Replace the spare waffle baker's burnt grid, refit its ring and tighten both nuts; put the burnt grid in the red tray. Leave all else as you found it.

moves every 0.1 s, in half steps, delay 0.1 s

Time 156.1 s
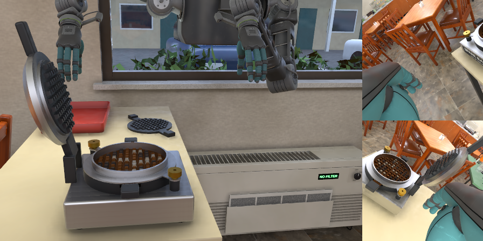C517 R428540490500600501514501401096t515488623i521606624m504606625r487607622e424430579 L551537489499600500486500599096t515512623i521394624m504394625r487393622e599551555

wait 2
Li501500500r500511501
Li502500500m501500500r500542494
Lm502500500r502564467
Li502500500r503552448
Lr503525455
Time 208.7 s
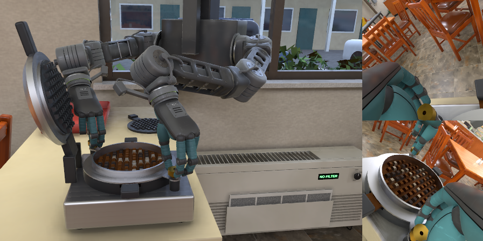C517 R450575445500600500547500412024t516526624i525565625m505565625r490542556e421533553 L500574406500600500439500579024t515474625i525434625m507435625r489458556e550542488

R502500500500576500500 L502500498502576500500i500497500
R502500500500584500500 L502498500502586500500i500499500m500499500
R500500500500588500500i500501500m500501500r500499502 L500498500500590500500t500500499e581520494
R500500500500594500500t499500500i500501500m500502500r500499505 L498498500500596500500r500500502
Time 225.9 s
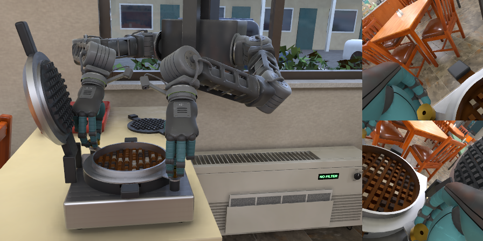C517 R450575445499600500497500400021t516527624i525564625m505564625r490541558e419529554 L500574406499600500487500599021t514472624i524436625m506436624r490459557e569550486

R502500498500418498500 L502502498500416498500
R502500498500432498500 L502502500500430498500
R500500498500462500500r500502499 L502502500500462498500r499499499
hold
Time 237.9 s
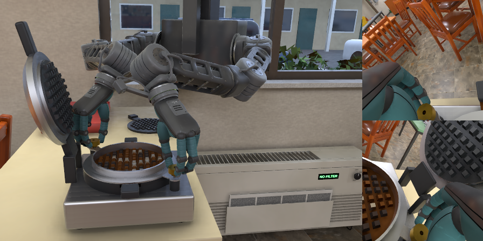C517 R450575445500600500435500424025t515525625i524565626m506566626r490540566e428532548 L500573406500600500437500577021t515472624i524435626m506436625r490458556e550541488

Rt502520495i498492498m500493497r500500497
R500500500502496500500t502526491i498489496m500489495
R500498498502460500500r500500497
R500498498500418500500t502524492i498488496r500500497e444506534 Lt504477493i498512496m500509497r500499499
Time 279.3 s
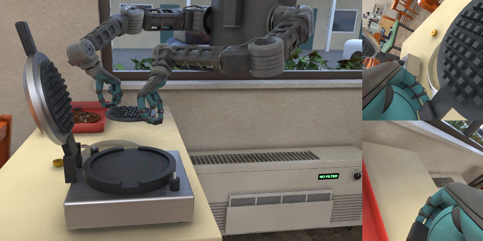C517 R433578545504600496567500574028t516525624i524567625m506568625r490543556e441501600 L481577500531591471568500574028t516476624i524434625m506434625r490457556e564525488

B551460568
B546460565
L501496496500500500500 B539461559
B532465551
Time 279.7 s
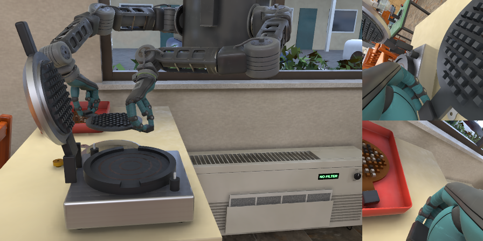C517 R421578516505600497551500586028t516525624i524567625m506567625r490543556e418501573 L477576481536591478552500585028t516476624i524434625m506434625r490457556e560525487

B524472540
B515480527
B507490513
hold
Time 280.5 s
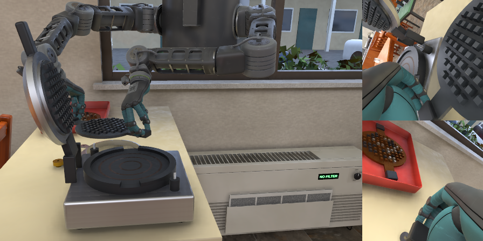C517 R417578502505600497541500591028t516525624i524567625m506567625r490543556e410501562 L477576474538591482543500590028t516476624i524434625m506434625r490457556e559525488

hold
Lt502465487
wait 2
R514484491500510500500 L504484472500508500500
R528470481500520500500 L508470442500518500500
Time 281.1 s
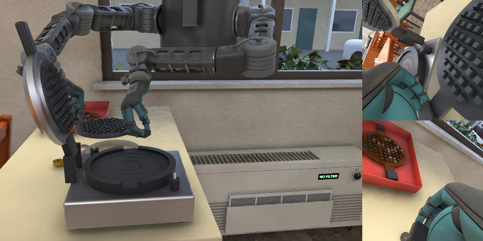C517 R417578502505600497541500591028t516525624i524567625m506567625r490543556e409501562 L476577474538591482543500590028t516476624i524434625m506434625r490457556e559525488

R543458470498526500500 L511456416500526500500
R550456465500530500500 L510452408500532500500
R552454464500532500500e515484487 L509452406500534500500
R557456460500534498500e517484487 L509454404500534500500
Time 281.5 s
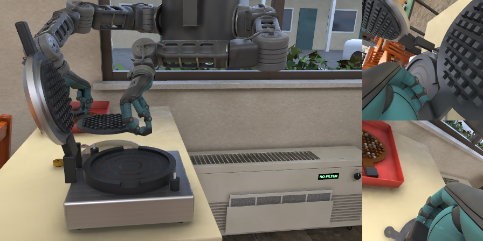C517 R426570496504600496559500580028t516525624i524567625m506567625r490543556e412498560 L478568456534590474560500580028t515476624i524434625m506434625r490457556e570518484

R560458457498534498500e520482482 L508456402500534502500
R562460453498534500500 L506456401500534502500e530474494
R565460450500534500500 L503460403500534500500e519474496
R568460446500536500500 L501458402500536500500e509478498
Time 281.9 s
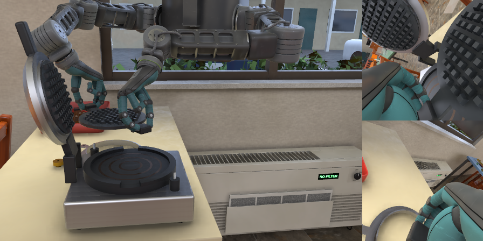C517 R438562488504600495575501566028t516525624i524567625m506568625r490543556e415495557 L479561438528591468576500565028t515476624i524434625m506434625r490457556e575513483

R569464440498536500500t503533487i498482494m499483494e533510476 L502462400500536500500e498482500
R571466439498536500500e536520473 L499464402500536500500e482482498
R574472435500538498500 L499468404500538500500
R575470433498536500500 L499470406500538502500
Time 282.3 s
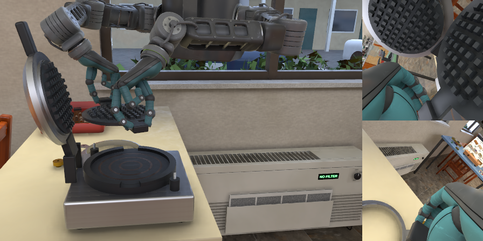C517 R452555476502600495590500544028t516525624i524567625m506567626r490543556e423497551 L479553416519591462590499543028t515477624i524434625m506434625r490457556e574509483

R570476437498532500500 L497476416500534500500
R559480442498528500500 L496480428500528500500
R544486454500522500500 L497486446500522500500
R531488466500516500500 L497490463500516500500
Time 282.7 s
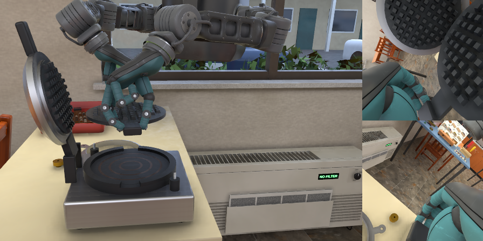C517 R468550462501600494598500519028t516525624i524567625m506567626r490543556e440498543 L479547396507591459598501518028t515476624i524434625m506434625r490457556e557506485

R518494481 L500494482498510498500
hold
hold
L498498500500500500500
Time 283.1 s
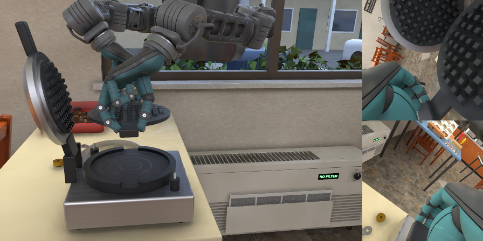C517 R472549459501600494599500514028t516525624i524567625m506567626r490543556e444498542 L478546393505591458599500512028t515476624i524434625m506434625r490457556e552505486

hold
hold
L500498500
R500506500e496512501 L500506500e502508500
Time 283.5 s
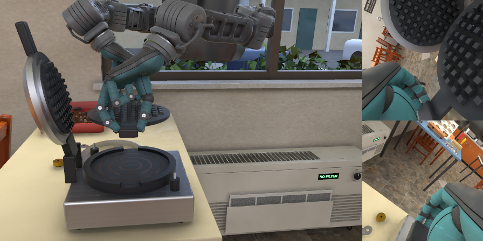C517 R471549459501600494599500514028t516525624i524567625m506567626r490543556e444498542 L478547393505591458599500513028t515476624i524434625m506434625r490457556e551505486

R500520500e496526501 L500520500e502520498
R500536500e498540500 L500536500e500536500
R500546500e500546500 L500546500e500546500
R500554498e500552500 L500554500e500550500
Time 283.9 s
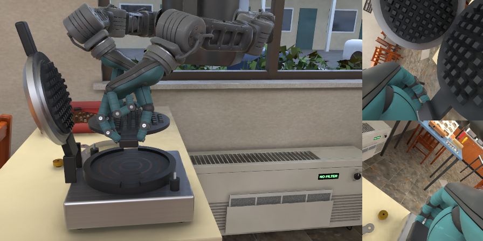C517 R471555459501600494599500514028t516525624i524567625m506567626r490543556e443503542 L478553393505591458599500513028t515476624i524434625m506434625r490457556e551509486

R500546498e500544500 L500546500e500544500
R500532498e500532500 L500530500e500532498
R498530498e500532500 L498528500e502532498
R498536498e500540500 L498536498e500538500
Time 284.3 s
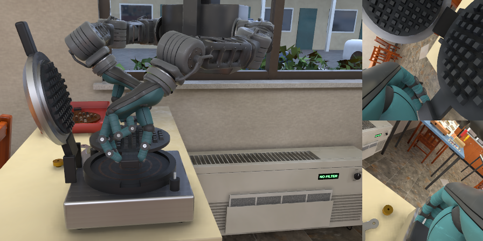C517 R472565459501600494599500514028t516525624i524567625m506567626r490543556e444512542 L478562393505591458599500513028t515476624i524434625m506434625r490457556e552518486

R500540500e500542500 L500542500e498544500
R500542500e500544500 L500540500e500544500
R500534498e500542500 L500534500e500542498
R500522498e500530500 L500520498e500530500
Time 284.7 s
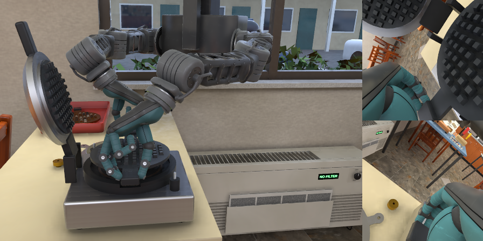C517 R472575459501600494599500514028t516525624i524567625m506567626r490543556e443524542 L478572393505591458599500513028t515476624i524434625m506434625r490457556e552530486

hold
R498498498 L498498500
hold
hold
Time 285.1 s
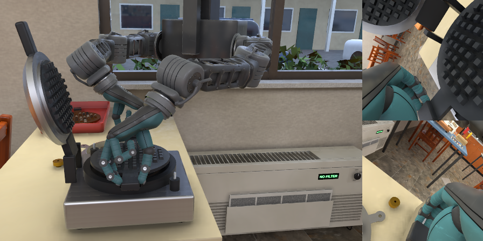C517 R471575459501600494599500514028t516525624i524567625m506567626r490543556e444525542 L478573393505591458599500513028t515476624i524434625m506434625r490457556e552531486

hold
hold
L498498500
R500500500500502500500 L498500502
R500504502 L498504502
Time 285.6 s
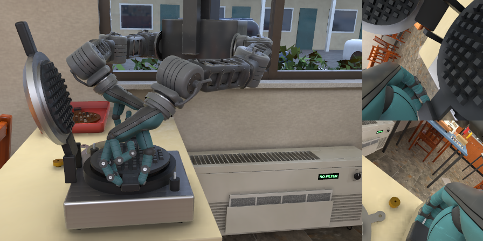C517 R472576459501600494599500514028t516525624i524567625m506567626r490543556e443525543 L478573393505591458599500513028t515476624i524434625m506434625r490457556e552532486

R498508500 L498506502
R498510498 L500508500
R500510498 L500508498
R500510498 L500510498
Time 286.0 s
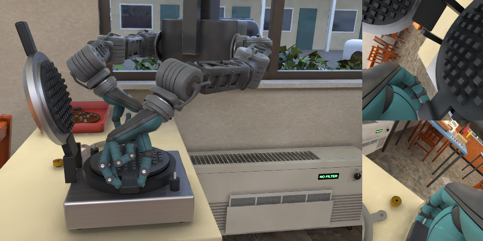C517 R471578459501600494599500513028t516525624i525567625m506568626r490543556e442526543 L478575393505591458599500512028t515476624i524434625m506434625r490457556e552532486

R498510498 L498508500
R498508498 L500508500
R500508498 L500508500i498516495m499518492
R500510500500500502500
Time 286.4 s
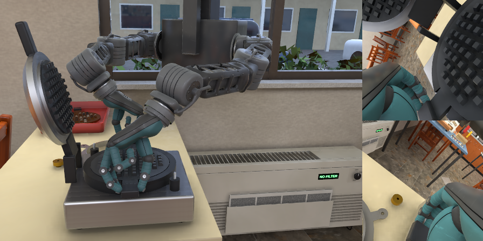C517 R471579459501600494599500513028t516525624i525567625m506567626r490543556e442527543 L478578393505591458599500513028t515476624i524434625m506434625r490457556e552534486

R500498500500500500500 L500498502
hold
hold
L500498500
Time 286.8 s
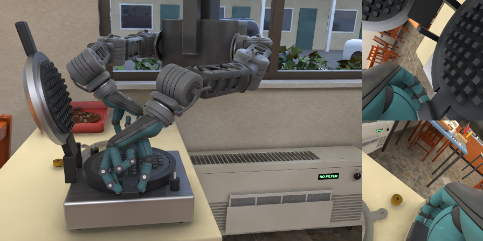C517 R471579459501600494599500513028t516525624i525567625m506567626r490543556e442527543 L478578393505591458599500513028t515476624i524433625m506434625r490457556e552534486

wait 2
R500500500500500502500t502524492i497487496m500488495 Lt502475493i498512497m500513495
R500498500t500507499i499496499m500496499 Lt500492499i499503500m500504499
R500496500t500499500i500501500m500501500 L500496500t500501500i500499500m500499500
Rt500497500i501504500m499504500 L500494500t500503500i500496500m500497500
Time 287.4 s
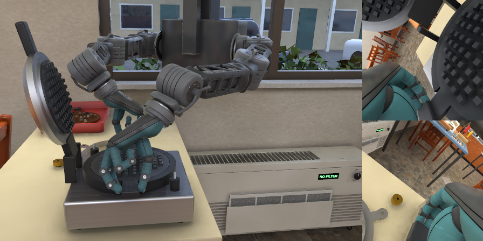C517 R471579459501600494599500514029t516523624i524568625m507568626r490543556e442527543 L478577393505591458599500513029t515478625i523433626m506433625r490457556e552533486

R500492500t500496500i501505500m500505500 L500492500t500504500i500495500m500495500
R500486500 L500488500i500496500
R500478500t500498500i500502500r500499502 L500480500t500502500i500499500r500501502
R500470500500502500500t500501500i499500500r500499505 L500472500t500499500r500501505
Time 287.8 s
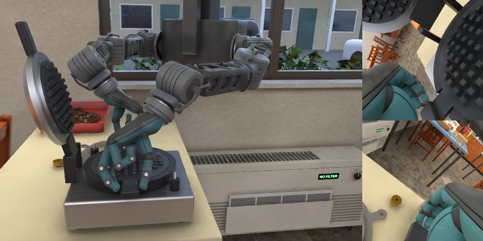C517 R472578459500600494599500513038t516519624i525572625m507572626r490543556e442526543 L478576393505591458599500512037t515481625i523428626m506429625r490457556e552533486

R497464504500510500500r500499505 L498470500502490500500t500498500i501500500r500501505
R491462513502520500500r500499505 L496474501506478501500i500499500r500501505
R479468533502524500500t499501500m500500499r500499505 L490480508508474502500t500498500r500501505
R469476551500524498500r500499505e391474558 L485482515506472501500r500501505
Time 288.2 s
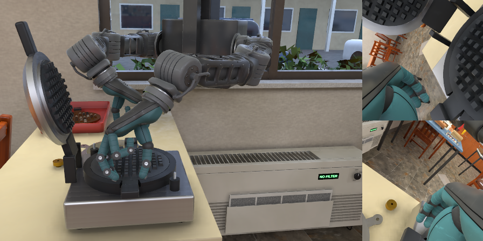C517 R471571460500600494600501506037t516520624i524572625m507573626r490541561e436523545 L478570393508591460598500520037t515480625i524428626m506428625r490458561e551530486

R462484568500524498500 L480488520505470503500
R455492581502522498500 L472492529507466504500
R452500588502518498500 L466496536509464504500
R449502592502518498500e414490595 L459496543509464504500
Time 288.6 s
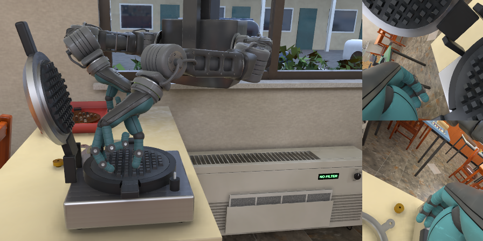C517 R461567475499600495599501487037t515521624i524572625m507573625r490540566e407518565 L473567399515594469590500544036t515479625i523427626m506428625r490459566e551528486

R449502592502518500500e425486597 L458500545507464505500
R449502592502518500500e435490599 L460502547507464505500
R449502590502518498500e445494599 L464502548507462505500
R449502590502518498500 L465500550507462507500
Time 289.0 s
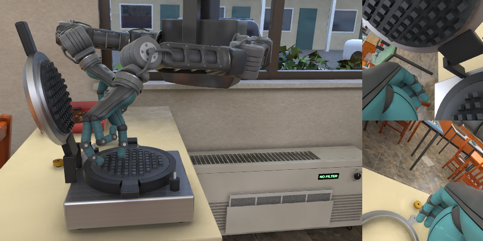C517 R450567495498600495596501473036t515521624i524572625m507573625r490540566e393516586 L465567409519596479575500566036t515479625i523427626m506428625r490459566e547527488

R449500590502518498500 L469502555507464507500
R449500590502520498500 L476502560507464507500e491490502
R452502588502526500500 L481502565507464507500e498490502
R455504583502530500500e483510613 L485500566505462507500e498492502
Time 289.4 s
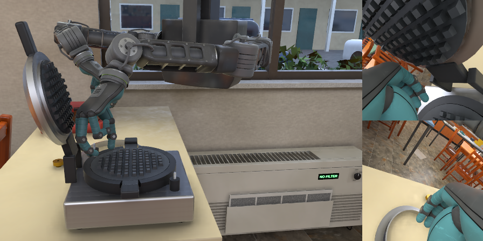C517 R440567514498600496591500459036t515521624i524572625m507573625r490540566e386517610 L459568421518598488555500584036t515479625i523427626m506428625r490459566e545525488

R466504569502532498500e493506596 L490502571505462507500
R479502543502534498500 L491500576504464509500
R496504518502536498500 L498504579504464509500
R514502493500536498500 L502500582502462509500
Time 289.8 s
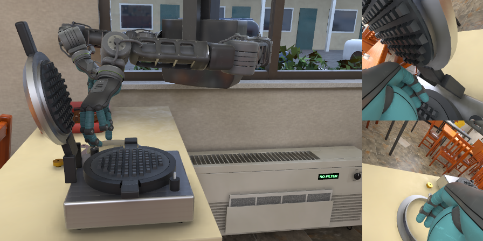C517 R433568526498600498578501438036t515521624i524572625m507573625r490540566e385519625 L457568437514599495530500595036t515479625i523427626m506428625r490459566e546525488

R526502473500536498500 L505502587502462509500e504500499
R535502456502536498500 L505502589502464509500e500502500
R541506447502536498500 L507504589502464509500e491502502
R542514445500536498500 L507510587502464509500
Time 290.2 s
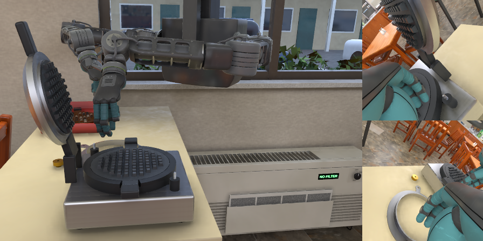C517 R438568521498600499562500421036t515521624i524572625m507573625r490540566e385516621 L457568453509600499507501600036t515479625i523427626m506428625r490459566e547525488

R536530454500532500500e508484440 L507524577500464508500
R523560468500528500500 L505554558501468506500
R511584484500522498500 L503580537501472504500
R505590495500516498500 L503590517499478504500
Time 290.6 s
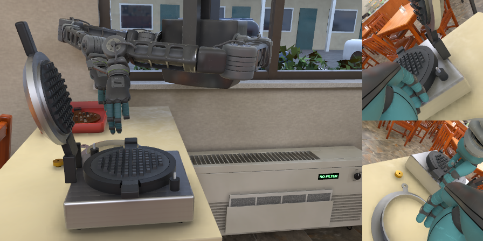C517 R445578511499600500540501408036t515521624i524572625m507573625r490540566e386516607 L459577470503600500479500598036t515479625i523427626m506428625r490459566e544532489

R502578500498510500500 L501582506499486504500
R498560500498508500500 L500566500500490502500
R498540500500506500500 L500544498500492502500m500499500
R500518500 L500522498
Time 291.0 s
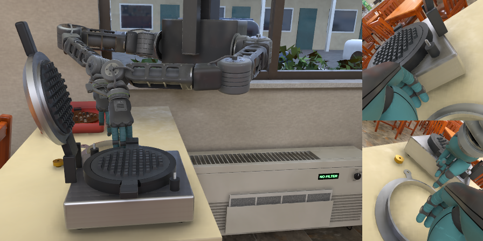C517 R446593511500600500533500406036t515521624i524572625m507573625r490540566e386521605 L459592472500600500469500595036t515479625i523427626m506428625r490459566e542540491

R500504500
R500500500
hold
R500504500t500505500i500495500m500495500e500494498 L500502500t500494500i500506500m500505500
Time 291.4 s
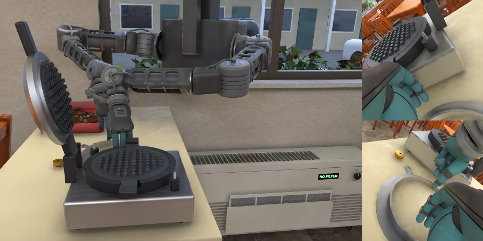C517 R446594511499600500532500405036t515521624i524572625m507573625r490540566e386521605 L459594471500600500468500595037t515479625i523427626m506427625r490459566e542541491

R500514502 L500512500
R500520502i500495500 L498520502t500494500i500506500m500505500
R499522504t500504500i500495500m500495500 L498522502t500494500i500506500m500505500
R500518502t500504500i500495500 L498518502t500495500i500506500m500505500
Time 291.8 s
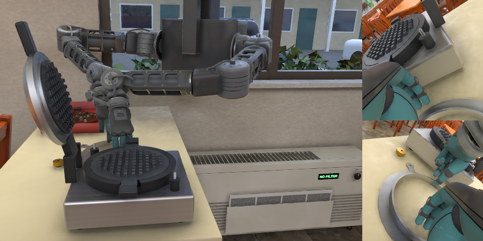C517 R446597512499600500532500405026t515526624i524566625m507567625r490540566e386522604 L459597472500600500468500595023t515472625i523434626m506433625r490459566e542542491

R500514500t500504500i500495500m500495500 L500514502t500495500i500506500m500505500
R500510500t500504500i500495500m500495500 L500508502t500495500i500506500m500505500
Rt500504500i500495500m500495500 Lt500495500i500506500m500505500
Rt500504500i500494500m500495500 Lt500495500i500506500m500505500
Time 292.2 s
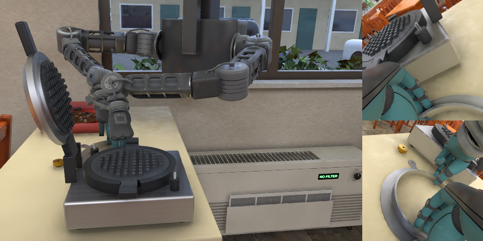C517 R446600512499600500532500405015t515531624i524560626m507561625r490540566e386523604 L458599472500600500468500595010t515466625i524442626m506440625r490459566e542543492

Rt500504500i500494500m500495500 Lt500494500i500506500m500505500
Rt500504500i500494500m500495500 Lt500494500i500506500m500505500
Rt500504500i500494500m500495500 Lt500494500m500505500
Rt500505500i500499499m500495500 Lt500498499i500502499m500505500
